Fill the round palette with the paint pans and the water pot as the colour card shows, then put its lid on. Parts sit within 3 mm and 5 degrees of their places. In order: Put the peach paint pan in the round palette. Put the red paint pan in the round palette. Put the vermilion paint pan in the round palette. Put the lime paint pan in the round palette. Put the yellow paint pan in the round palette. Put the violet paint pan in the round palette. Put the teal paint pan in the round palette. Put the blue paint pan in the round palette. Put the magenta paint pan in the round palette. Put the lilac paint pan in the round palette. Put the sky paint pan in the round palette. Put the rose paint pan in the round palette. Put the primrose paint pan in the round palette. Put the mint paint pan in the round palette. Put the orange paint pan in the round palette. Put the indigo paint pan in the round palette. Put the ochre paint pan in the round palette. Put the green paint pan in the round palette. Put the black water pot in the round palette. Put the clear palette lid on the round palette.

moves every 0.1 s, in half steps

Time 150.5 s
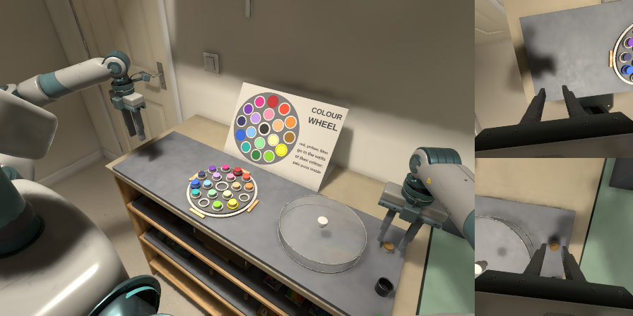C537 R605654357500600500582500442040e589582273 L409632456500600500582500443044e330587432

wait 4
R497498500
hold
hold
R500516500e500502508
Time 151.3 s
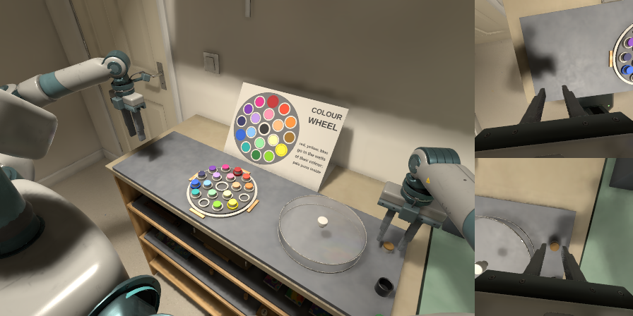C537 R605654358500600500582500442040e589582274 L409632455500600500582500443044e330587432

R501532499e500506508
R503534497
R503524497
R500508497
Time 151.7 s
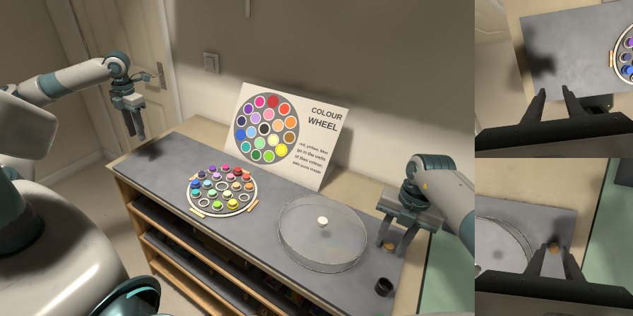C537 R605659358500600500582500442040e589583274 L409632456500600500582500443044e330587432

hold
hold
R499498499500500500460
hold
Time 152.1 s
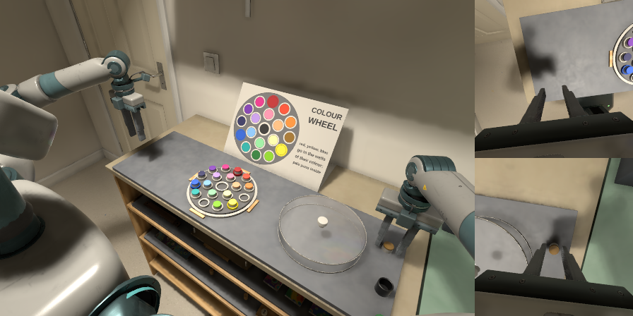C537 R605659357500600500582500442031e589583274 L409632455500600500582500443044e330587432

hold
hold
R499496499
R499480499
R496460499
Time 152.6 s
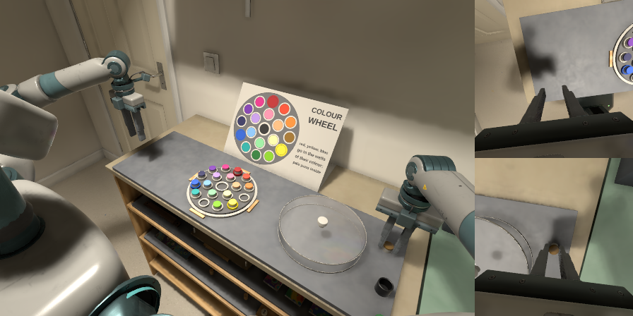C537 R605659357500600500582500442025e589583274 L409632455500600500582500443044e330587432

R479440507
R456432516
R426434531
R403436543
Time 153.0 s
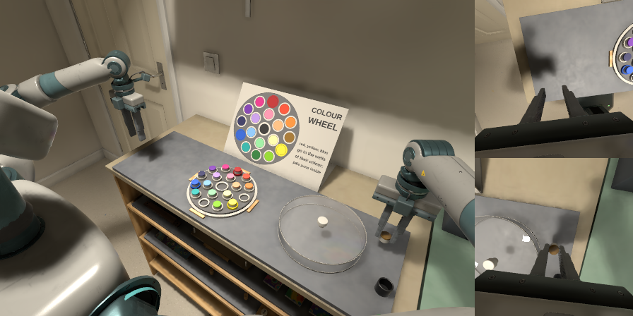C537 R599649360500600500582500442025e588579275 L409632455500600500582500443044e330587432

R388436550e490460551
R382436550e487456557
R379452550e486462564
R375474552e484474571
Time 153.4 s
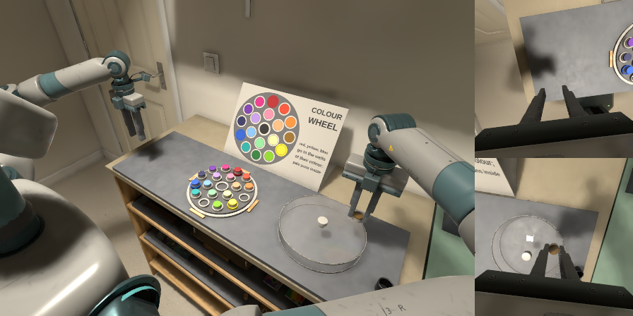C537 R581639369501600500582499442025e586572283 L409632456500600500582500443044e330587432

R372492554e483482578
R371498556e479484582
R371506556e476488588
R371514553e472492592
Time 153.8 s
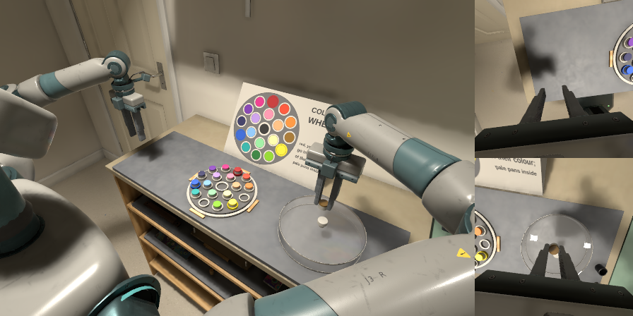C537 R559638378501600500582499442025e583568297 L409632456500600500582500443044e330587432

R372522554e469496595
R374526553e463498598
R374528553e459502600
R374528553e454502600
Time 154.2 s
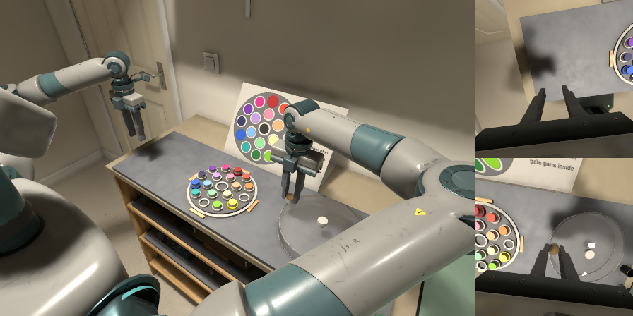C537 R538642388501600499582499442025e577567313 L409632456500600500582500443044e330586432

R374528553e448508603
R376528553e441510604
R386528549e442510594
R402528541e448512580
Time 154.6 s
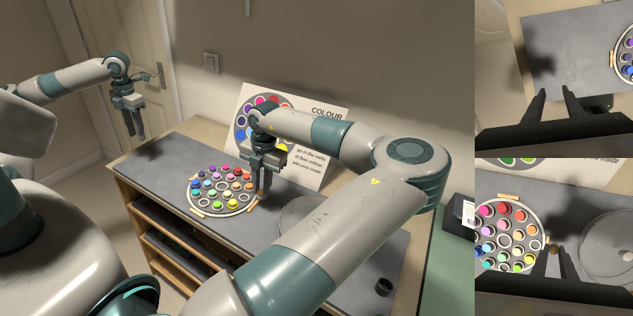C537 R518647397501600499582499442025e568568330 L409632456500600500582500443044e330587432

R426524531e459514560
R448520519e471514542
R473512510e485510521
hold
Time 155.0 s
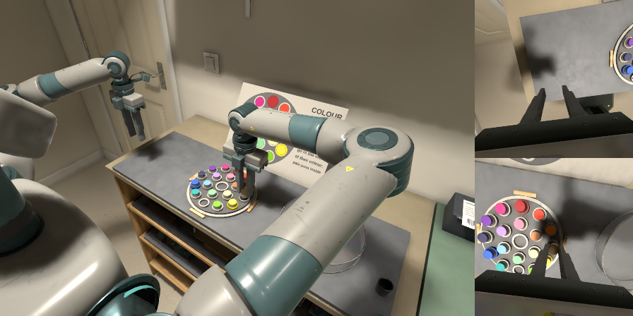C537 R507651402500600499582499442025e562570338 L409632456500600500582500443044e330587432

R499502499501500501500
hold
hold
R500498497
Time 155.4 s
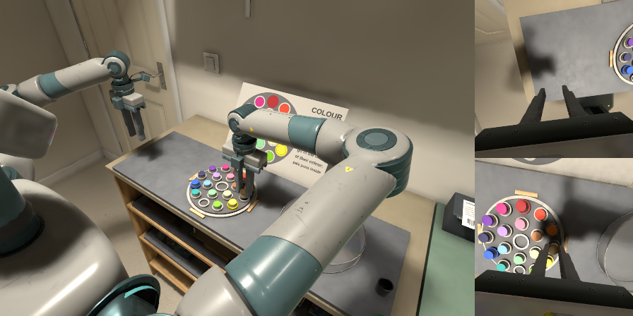C537 R507652402500600500582500442025e562570338 L409632456500600500582500443044e330587432

hold
hold
R501498496
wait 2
R501508496
R501518496
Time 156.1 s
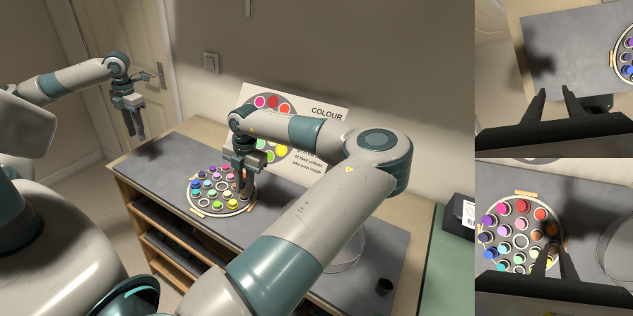C537 R507652402500600500582500442025e562570338 L409632456500600500582500443044e330587432

R501522496
R503518497
hold
hold
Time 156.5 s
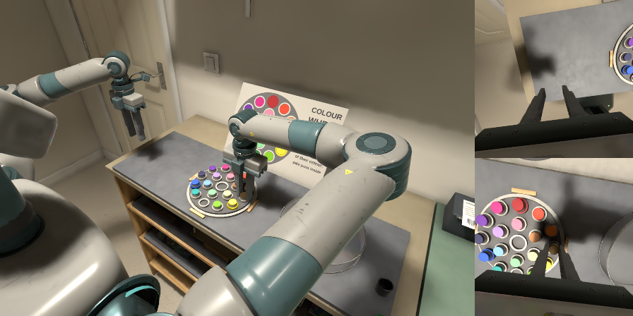C537 R507655402500600500582500442025e563572338 L409632456500600500582500443044e330587432

R500500497
hold
hold
R500500497500500500510
hold
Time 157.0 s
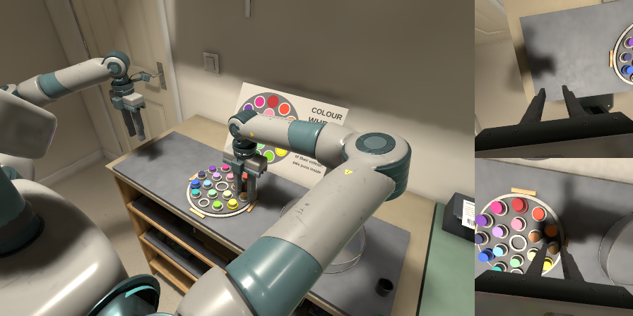C537 R507655401500600500582500442035e563572338 L409632456500600500582500443044e330587432

hold
hold
R500486497
R500468497
R508452489
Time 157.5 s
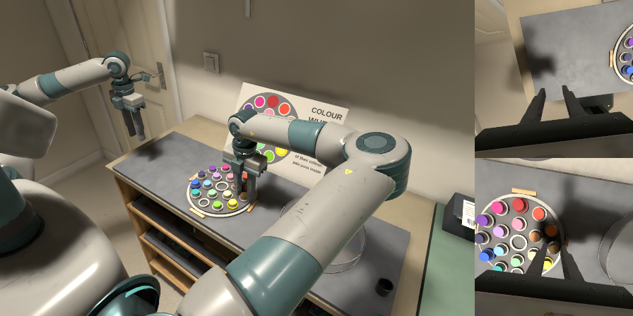C537 R507654401500600500582500442035e563571338 L409632456500600500582500443044e330587432

R522446471
R540456447500500500505
R559472421e552482420
R576488404
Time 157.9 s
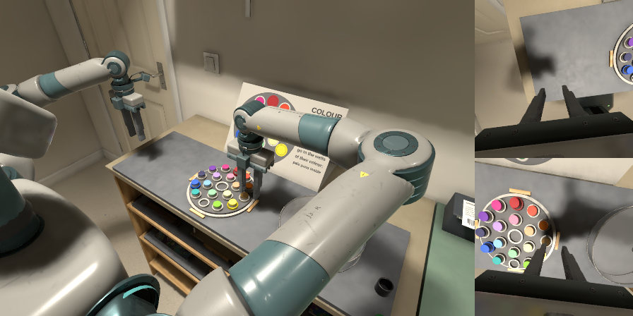C537 R512646395500600500582500442040e567567330 L409632456500600500582500443044e330587432

R584496392
R587498390
R590498387e560510372
R590500387e553512368
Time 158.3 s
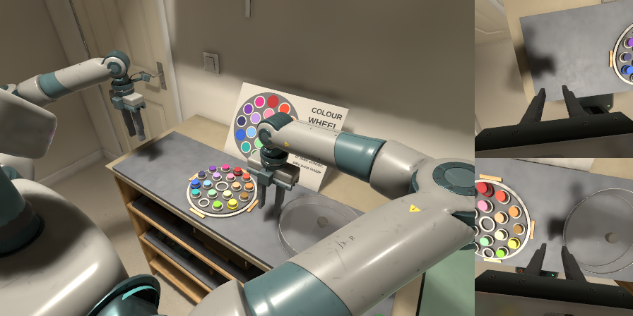C537 R527646377500600501582501442040e579568310 L409632456500600500582500443044e330587432

R590500387e546514363
R589500385e539518359
R590498387
R589498385
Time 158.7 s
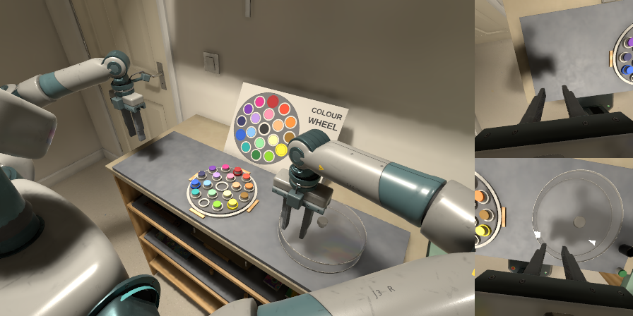C537 R542646359500600501582501443040e586570286 L409632456500600500582500443044e330587432

R587500387
R587500387
R589498388e498534356
R590498387e488534363
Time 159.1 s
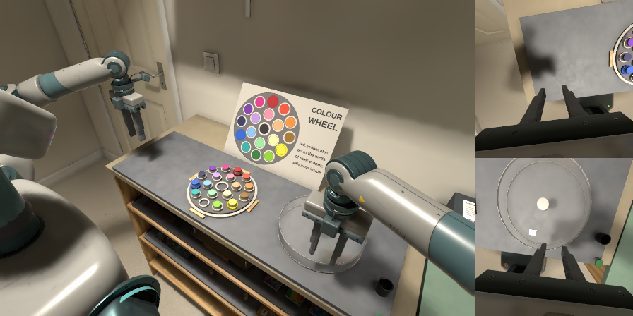C537 R556646340499600501582501443040e588577260 L409632455500600500582500443044e330587432

R589498388e481534365
R586504391
R582510395
R572518408
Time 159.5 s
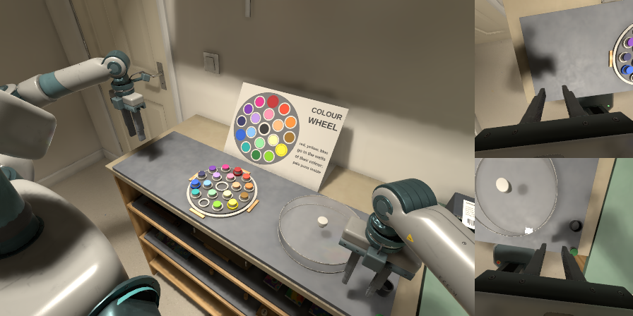C537 R571647322499600501582501443040e584584237 L409632455500600500582500443044e330587432

R558522425
R542526446
R526526464
R514524480
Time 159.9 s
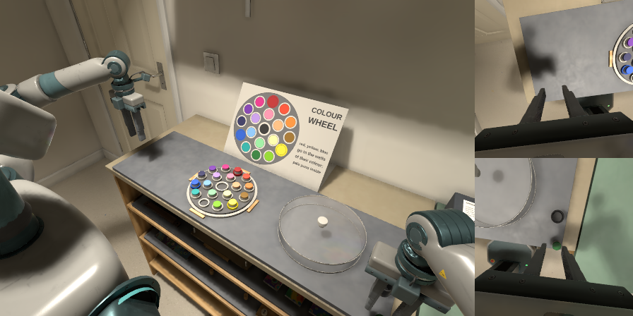C537 R579651312499600500582501443040e580589226 L409632455500600500582500443044e330587432

R506518491
R501512496
hold
hold
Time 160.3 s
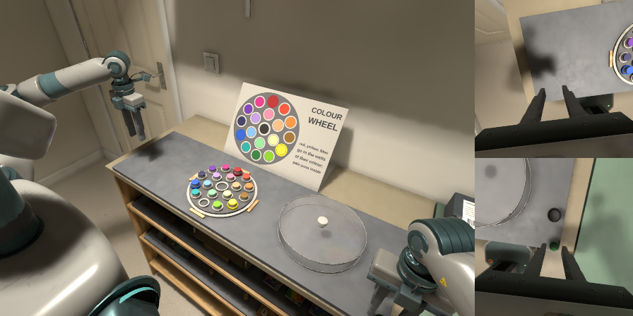C537 R580654311500600500582500442040e579590225 L409632455500600500582500443044e330587432

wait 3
R497498500
hold
hold
R497498500
hold
hold
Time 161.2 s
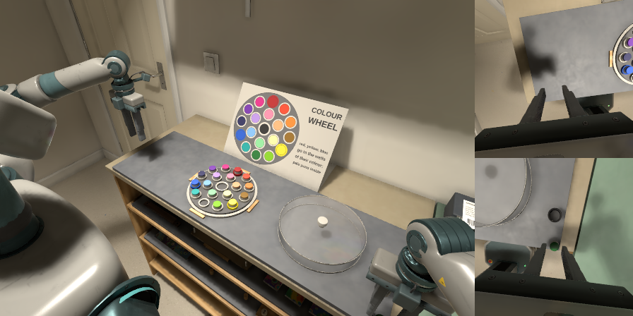C537 R580654311500600500582500442040e579590226 L409632455500600500582500443044e330587432

R500516500
R501532499
R501536499
R500524497
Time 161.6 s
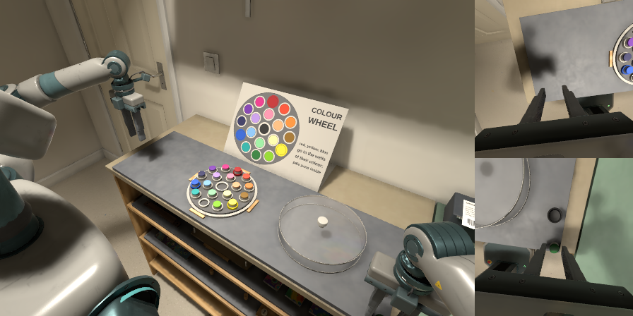C537 R580657311500600500582500442040e580591226 L409632455500600500582500443044e330587432

hold
hold
R499498499
R499498499500500500460
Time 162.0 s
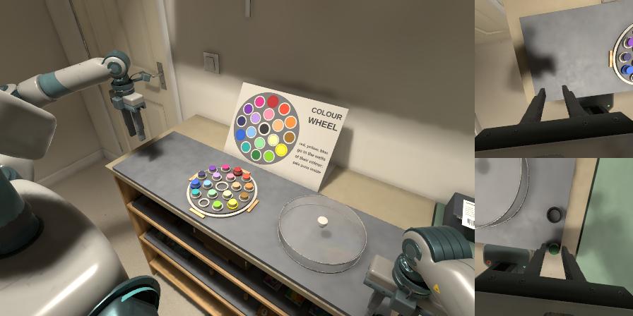C537 R580659311500600500582500442040e579591226 L409632455500600500582500443044e330587432

hold
hold
hold
R499494499
R499478499
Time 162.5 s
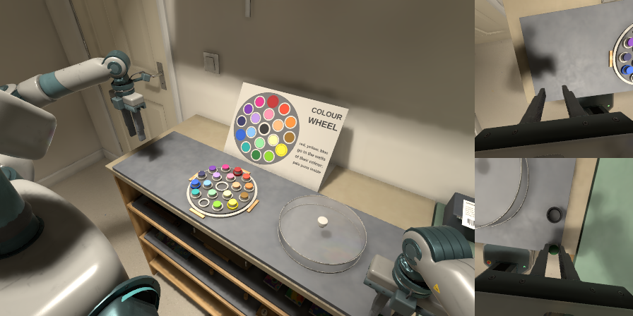C537 R580659311500600500582500442025e579591226 L409632455500600500582500443044e330587432

R496460501
R482442513
R464434529
R437434548e522460560
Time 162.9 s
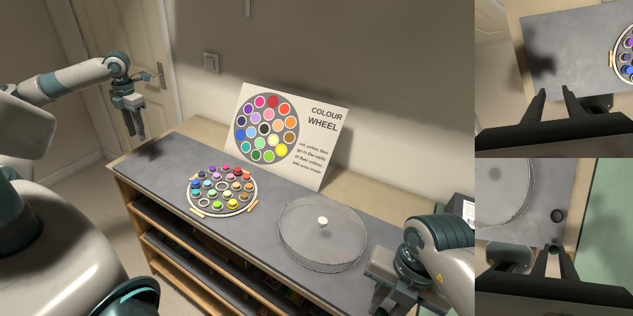C537 R578651313500600500582500442025e580589228 L409632455500600500582500443044e330587432

R418440565e527448582
R402458575e527442601
R395478582
R391492584
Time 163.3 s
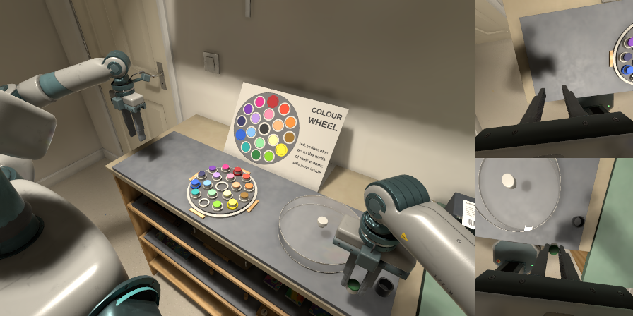C537 R564644324501600499582499442025e585580243 L409632455500600500582500443044e330587432

R390498585
R388500584e511456638
R390498585e504456643
R390498585e495458646
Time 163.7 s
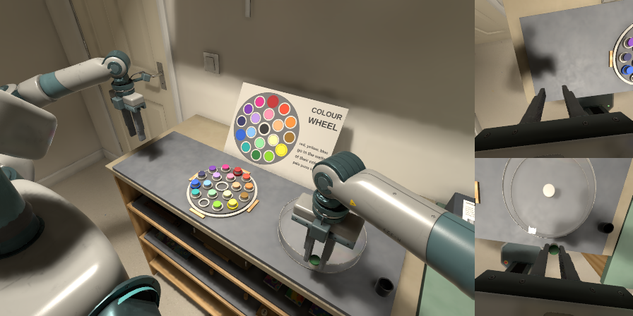C537 R546644339501600499582499442025e587573265 L409632456500600500582500443044e330587432

R390498585e487462649
R391500584e476468652
R390500585e467470652
R391498584e459474649
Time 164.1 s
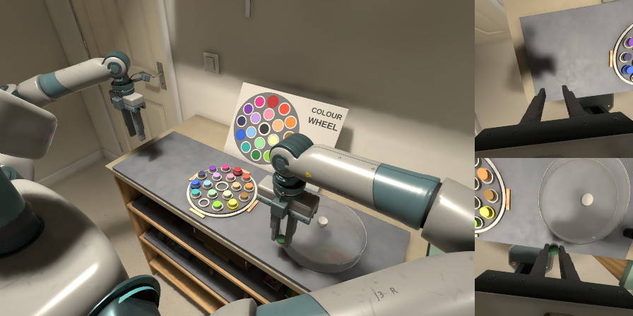C537 R528644353500600499582499442025e584566291 L409632456500600500582500443044e330587432

R391498584e450478647
R391498584e442480641
R391500584e434486637
R393498585e427488630
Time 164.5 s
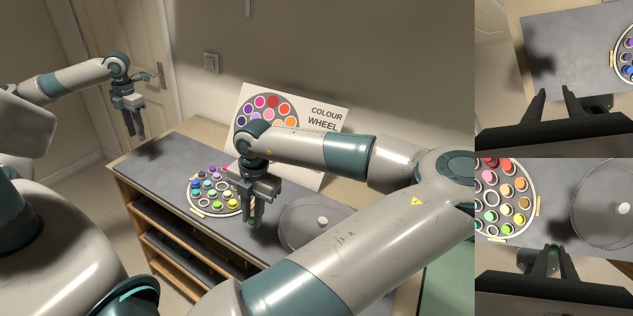C537 R510644368500600499582499442025e574562315 L409632456500600500582500443044e330587432

R391498584e421490624
R392498582e417494617
R392500582e416500610
R398508580e415506602
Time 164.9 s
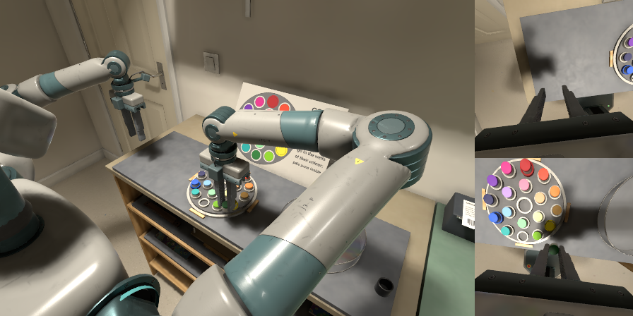C537 R492643382500600499582499442025e561560336 L409632456500600500582500443044e330587432

R406516574
R422524561
R439526546
R459526530
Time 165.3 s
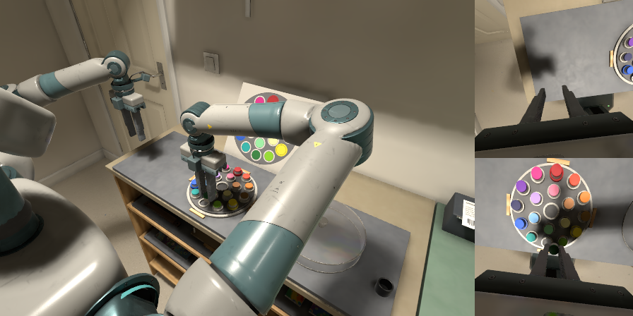C537 R478647394500600499582499442025e548563350 L408632456500600500582500443044e330586432

R475526517
R489520506
R496514501
R500508500
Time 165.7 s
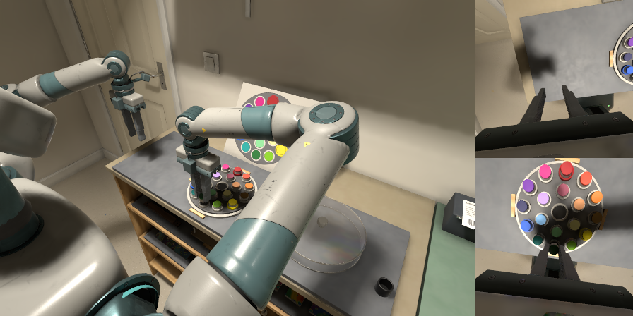C537 R474651396500600500582500442025e545565353 L409632456500600500582500443044e330586432

hold
hold
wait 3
R501498496
R503498494
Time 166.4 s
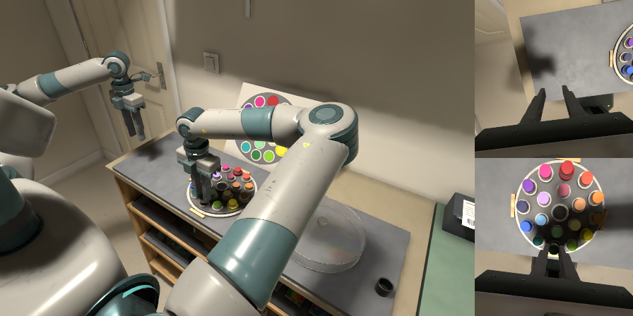C537 R474652396500600500582500442025e545566353 L409632456500600500582500443044e330586432

hold
hold
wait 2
R499508496
R499518496
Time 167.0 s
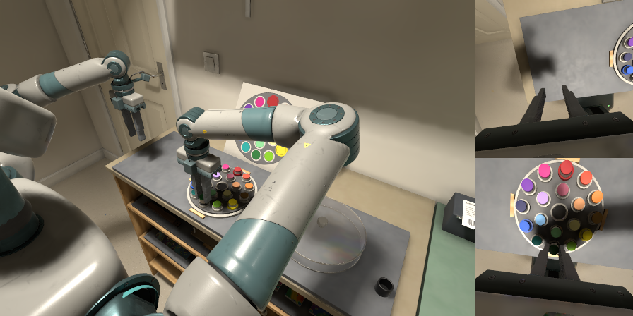C537 R475652396500600500582500442025e546566353 L409632456500600500582500443044e330586432

R499522496
R500518497
R500510497
hold
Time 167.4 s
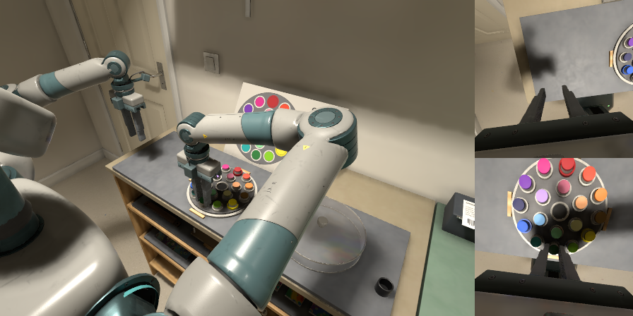C537 R475655396500600500582500442025e546568354 L409632456500600500582500443044e330586432

hold
R500498497500500500510
hold
R500496497
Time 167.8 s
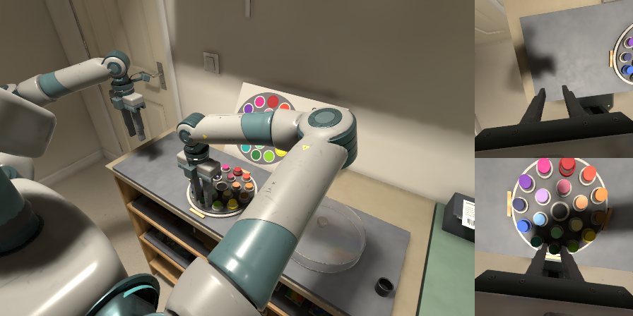C537 R475655396500600500582500442035e546568354 L409632456500600500582500443044e330586432

R500480497
R504460496
R521448487e515466476
R542448474500500500513
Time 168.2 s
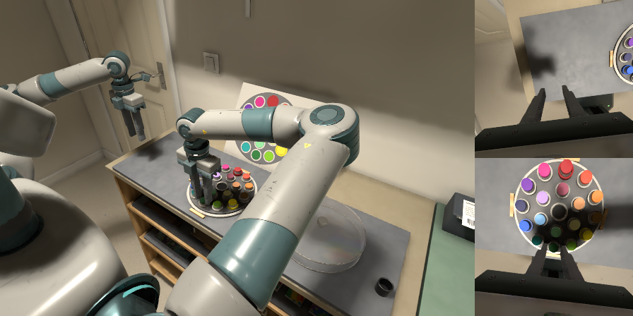C537 R475651396500600500582500442035e546565352 L409632456500600500582500443044e330586432

R571464455
R598480442
R616494432500500500500
R623498427e594506394
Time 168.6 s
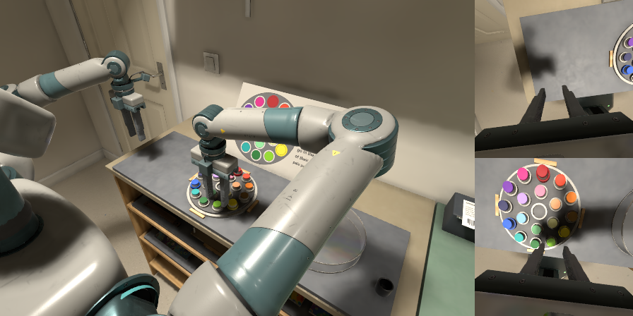C537 R489646388500600500582500443048e558563340 L409632456500600500582500443044e330586432

R625498426e590510387
R625498426e583508380
R626498424e579518376
R626498424e571520372
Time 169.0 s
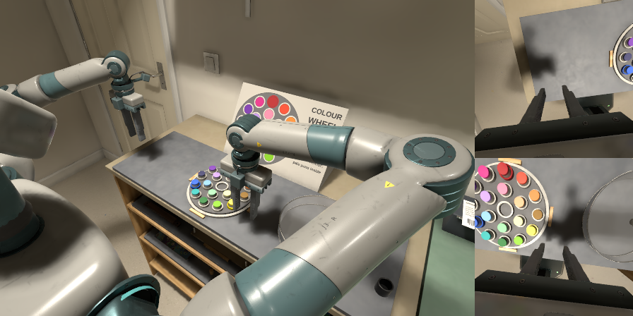C537 R510646376500600500582501443048e573564320 L409632456500600500582500443044e330587432

R626498424e564520367
R626500424e554522366
R626500424e547524362
R626500424e537528366
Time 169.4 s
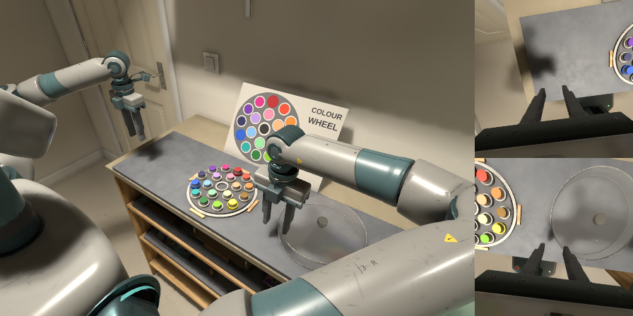C537 R531646363499600500582501443048e583568296 L409632456500600500582500443044e330587432

R626500424e529530369
R627498426e522530371
R627498426e513528377
R626498424
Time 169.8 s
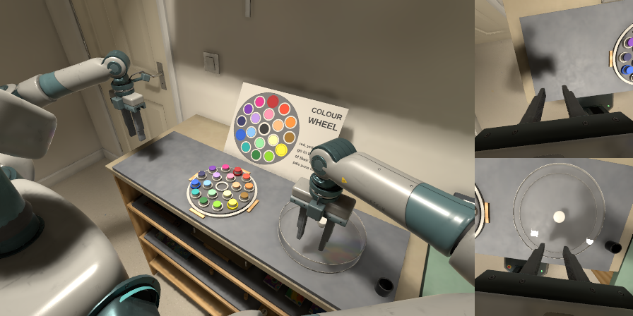C537 R552646351499600500582501443048e587573274 L409632456500600500582500443044e330587432

R625500426
R625500426
R620500430
R611500434e492522425
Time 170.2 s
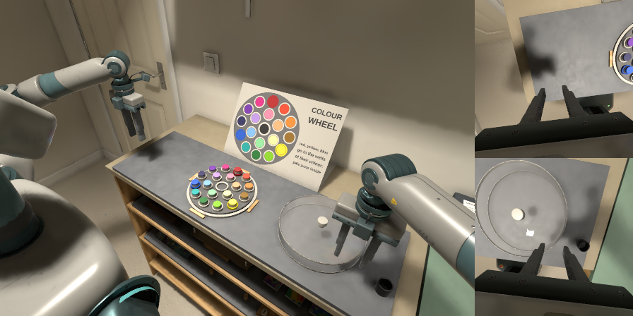C537 R573646339499600500582501443048e587579255 L409632455500600500582500443044e330587432

R591506446
R570512456
R548520471
R529522481
